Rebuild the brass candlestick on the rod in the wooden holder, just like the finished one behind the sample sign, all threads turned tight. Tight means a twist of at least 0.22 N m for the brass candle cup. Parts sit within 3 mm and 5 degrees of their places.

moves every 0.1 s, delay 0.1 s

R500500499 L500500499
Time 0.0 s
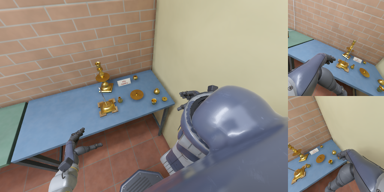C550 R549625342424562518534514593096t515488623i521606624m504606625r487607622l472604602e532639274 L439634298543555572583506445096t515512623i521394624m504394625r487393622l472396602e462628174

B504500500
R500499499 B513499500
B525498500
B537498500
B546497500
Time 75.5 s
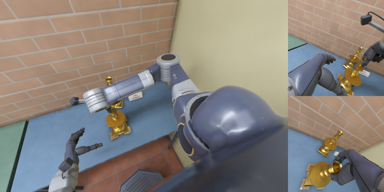C550 R457631336499600499508501600027t514526624i524569625m506568624r490542556l478541551e522574347 L439634298543555572584506445096t515512623i521394624m504394625r487393622l472396602e462628174

R499499499500554499500e459469488 Le501500500
R499499499500539499500e473478490
R499499499500517500500
hold
R500499500
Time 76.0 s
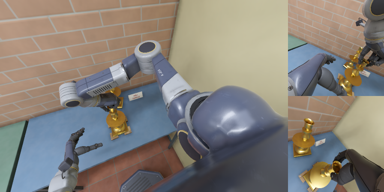C550 R457631336500600500575500566027t514527624i524569625m506568624r490542556l478541551e506561343 L440634298543555572584506445096t515512623i521394624m504394625r487393622l472396602e463628174

Rt504513496r500501500l500501500
R499499500500498499500t502506498i499496499m500497499
R499499500500495500500t500499500i500501500m500501500r500499500l500499500e499490499
R499499500500490500500t500498500i500502500m500502500r500499500l500499500e500483499
R499499499500484500500t500497500i500503500m500503500e502478499
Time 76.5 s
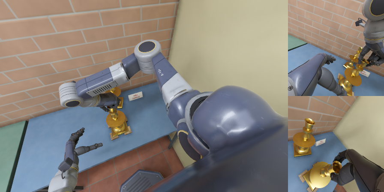C550 R457630336500600500571500570030t515525624i524570625m506569625r490542556l478541551e505558343 L439634298543555572583506445096t515512623i521394624m504394625r487393622l472396602e463628174

R500499499500471500500i500503500m500502500e508473500
R501499499500456500500i500502500m500501500e519473503
R502499499500448500500i500499500
R502499499500446500500
R501499499500446501500t500498500i500499500r500500502l501500501
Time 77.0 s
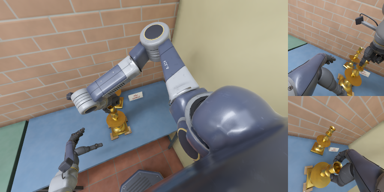C550 R457631336500600500516500599035t515523624i524573625m506572625r490542556l478541551e514547344 L440635298543555572583506445096t515512623i521394624m504394625r487393622l472396602e463628174

R501499500500446501500l501500503e552485503
R501500499500450500500i500501500r500499506l501499503e551490501
R501499499500455500500m500501500r500499504l501499506e551504501
R501499500499459501500e549514500
R500499500499465501500r500500502l500499504e538515499
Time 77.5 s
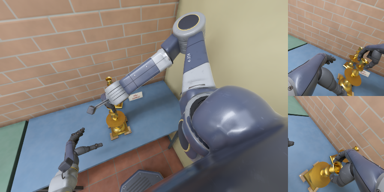C550 R457631336501600500427501569037t514521624i524573625m506573625r490541561l479540555e540543346 L439634298543555572583506445096t515512623i521394624m504394625r487393622l472396602e463628174

R500499501500470501500t501499501r500500502l500500502e526511498
R500499500500471501500r500500502e519508498
R499499500500472501500r500500502e511503498
R499500500500474500500r500500502
R500500500500474500500r500500502e510528502
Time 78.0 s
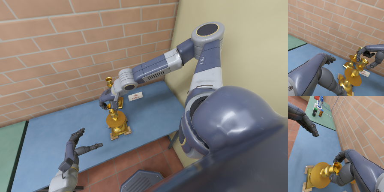C550 R457631336500600500401500515038t515520625i524573625m506573625r490540564l479539559e553548345 L439635298543555572583506445096t515512623i521394624m504394625r487393622l472396602e463628174

R500499499500474500500e512548503
R501499499500472500500e507556501 Le499501500
R501500499500463500500e494562499
R500500499500455500500e479553500
R500499498500450500500
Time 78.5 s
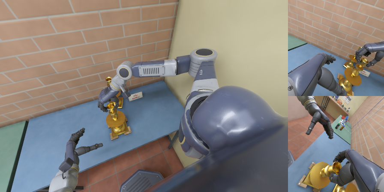C550 R456631336500600500408500460038t515520625i524573625m506573625r490540566l479539559e555572345 L439635298543555571583506445096t515512623i521394624m504394625r487393622l472396602e462628174

R499500498500448500500e454504507
R499499498500464500500
R500498499501486500500
R501499499
hold
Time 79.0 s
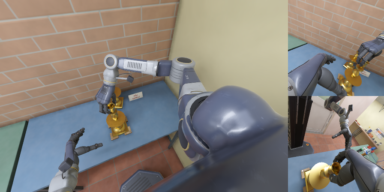C550 R457631336499600499455499411038t515520625i524573625m506573625r490540566l479539559e541578347 L440635298543555572584506445096t515512623i521394624m504394625r487393622l472396602e463628174

hold
hold
hold
R500500500
hold
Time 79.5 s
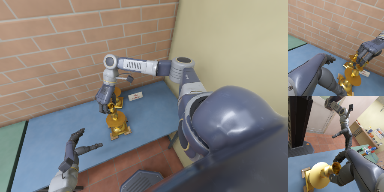C550 R456631336500600500455500411038t515520625i524573625m506573625r490540566l479539559e540578347 L440635298543555572583506445096t515512623i521394624m504394625r487393622l472396602e463628174

hold
R501500498500503500500t500504500i500499501m500498501
R500500498500506500500t500512500i500490501m500490501
R500499499500511500500i500489500m500489500
R500499499500519500500t500504499i500500499m500500499
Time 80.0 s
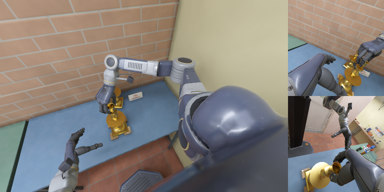C550 R457631336500600500451500413033t515522625i524571626m506571626r490540566l479539559e541579347 L440635298543555572583506445096t515512623i521394624m504394625r487393622l472396602e463628174

R501500499500534500500t501510497i499500498m500502498r500500497l500500498e530497496
R501500498500546500500t503517495i499497498m500498497
R501499497500545500500r500500497l501500497e532483495
R500498497500540500500t504517495i499491498m500493498r500500497e520474498
R499499497500537500500t505516496r500500497l501501498
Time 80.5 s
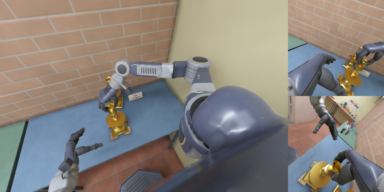C550 R457631337501600500408500460028t513526624i524569625m506569624r490540563l479539557e556575345 L439634298543555571583506445096t515512623i521394624m504394625r487393622l472396602e462628173

R498499496500534501500m500493498r500500497l500500498e503468501
R499499496500532501500r500500497l500500498e495472502
R499499496500531500500t505517495l500500498
R499499496500533500500r500501497l500501498
R498499496501537500500
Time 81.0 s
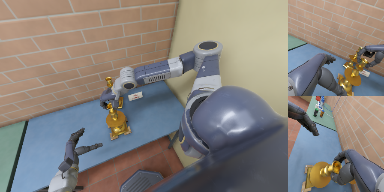C550 R457631337500600499403501523027t513526624i524568625m506567624r491540559l479540554e557562345 L439634298543555571583506445096t515512623i521394624m504394625r487393622l472396602e463628174

R498498496501540500500e473517507
R498498497500545500500t506517495r499501499l500501498e460516507
R497499497500551500500
R497498498501554500500e438520501
R497498498501555499500t507517496r500502499e438516497
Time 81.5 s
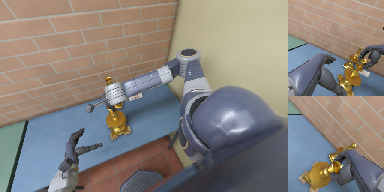C550 R457632336499600499450501587027t513526624i524569625m506567624r490542556l478541551e541572348 L439634298543555572584506445096t515512623i521394624m504394625r487393622l472396602e462628174

R497499498501555498500e439500494
R498499499501555499500e444481492
R497499499501555499500e450469490
R498499499500554499500e459469489
R498498500500536500500e476479491
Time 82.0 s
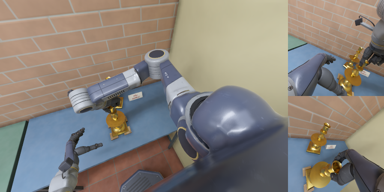C550 R457632336500600500550500587027t514526624i524569625m506567624r490543556l478542551e511568346 L439635298543555572584506445096t515512623i521394624m504394625r487393622l472396602e463628174

R498498501500514500500
R499498501500503500500
hold
hold
R498498501500497500500t505514496m500494498e498495499
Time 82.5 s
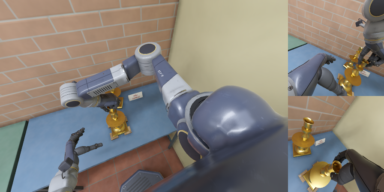C550 R457631336500600500575500566027t515526624i524569625m506568624r490543556l478542551e505563344 L439634298543555572583506445096t515512623i521394624m504394625r487393622l472396602e463628174

R498498501500493500500t502506499i499496499m500498499e498490499
R499498500501488500500t500499500i500501500m500501500e500483499
R499498500501482501500t499498500i500502500m500502500e503474499
R499498500500467500500t500497500i500503500m500503500e511471501
R500499500500452500500t500497500i500503500
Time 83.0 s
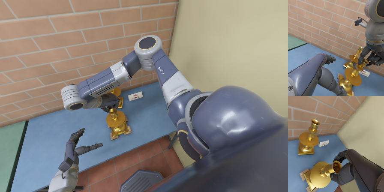C550 R457631336500600500562500578031t515525624i524571625m506570625r490543556l478542551e506555343 L439634298543555571583506445096t515512623i521394624m504394625r487393622l472396602e463628174

R501500499500446500500i500501500m500501500
R502499499500446500500t500497500r500499501l500500501
R502499499500446500500t500498500r500498502l500498502e548484505
R501499499500447500500r500498503l501498503
R500499499500451500500m501501500r500498506l501498505
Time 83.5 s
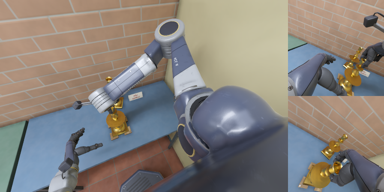C550 R457631336501600500460501592037t515521624i524573625m506572625r490542557l478540552e531544346 L440634298543555571583506445096t515512623i521394624m504394625r487393622l472396602e463628174

R500499499500455501500e551504500
R501499500500461501500m500501501e544514499
R500499501500468501500r500500502l500500502e531508498
R500499500499473501500r500500502e519502497
R500499500500474500500r500500502l500500502e514503498
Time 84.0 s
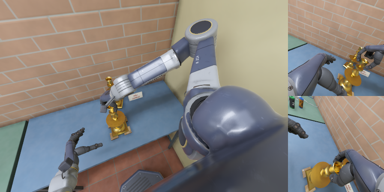C550 R457631336501600500410501544037t515520624i524573625m506573625r490540563l479539557e548546346 L439634298543555572583506445096t515512623i521394624m504394625r487393622l472396602e463628174

R500499500500474500500r500500502e512508499
R500499500500475501500r500500502l500500502
R500499500500475501500e511525501
R500500499500474500500e512543502
R500500498500473500500e507552501 Le499500501
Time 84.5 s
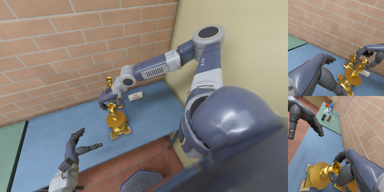C550 R457631337500600500400500497037t515520624i524573625m506573626r490540566l478539559e555552345 L439634298543555572583506445096t515512623i521394624m504394625r487393622l472396602e463628174

R500499498501466500500e495559500
R500499499501457500500e481554500
R501501498500451500500
R500500499500448500500
R499499499500460500500e460497506
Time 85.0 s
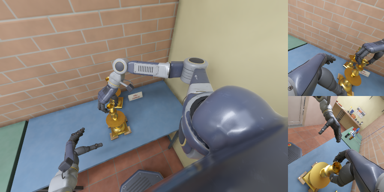C550 R457631336500600500426500432037t515520624i524573625m506573626r490540566l478539560e549579346 L439634298543555571583506445096t515512623i521394624m504394625r487393622l472396602e462628174

R499499498500482499500
R501499498501496499500
hold
hold
R500500500
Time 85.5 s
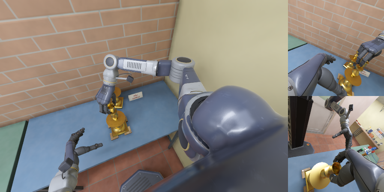C550 R457631336500600499455499411038t515520624i524573625m506573626r490540566l478539560e540578347 L440634298543555572583506445096t515512623i521394624m504394625r487393622l472396602e463628174

Rt500505500i500496500m500495500
R500500499500503500500t500509500i500491500m500492500
R500499499500507500500t501505499i500498500m500497499r500500499l501500499
R501499498500512500500t501510498i499498499m500497498r500500497l501500497
R501499498501520500500t502516495i499496498m500496497
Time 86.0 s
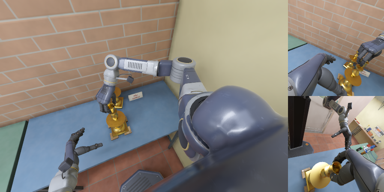C550 R457631336500600499450500413030t514523625i524568625m506567626r490540566l478539560e541578347 L440634298543555572583506445096t515512623i521394624m504394625r487393622l472396602e463628174

R500500498501535500500t502516496m500495498r500500497l501500497e532499495
R500499498500546500500t503516496i499493498m500493498r500500497l501500497
R500498498500545501500i499493499e530479496
R500499498500540501500r500500497l500500498
R500499498500537500500r500500497l500500498
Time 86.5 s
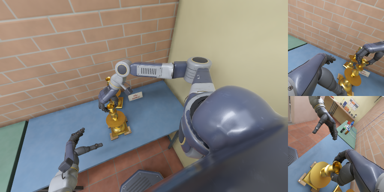C550 R457631337501600500408500461027t514525624i523568625m506567624r490540561l479539555e556575345 L439634298543555571583506445096t515512623i521394624m504394625r487393622l472396602e462628173

R499499498500534500500e501467502
R499499497500532500500
R500499497500531500500r500501498l500501499
R500500497501534500500
R499500497501539500500
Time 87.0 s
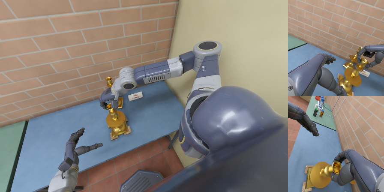C550 R457631337501600499403501524027t513525624i523568625m506567624r491540558l479539553e557562345 L439634298543555572583506445096t515512623i521394624m504394625r487393622l472396602e463628174

R499499498501542500500t504515496i499493498r499501499l500501499e471518507
R499499498500547500500
R499499498500553500500e443519504
R498499498501555499500t504515496r500502499l500501499
R498499498501555499500e437515495
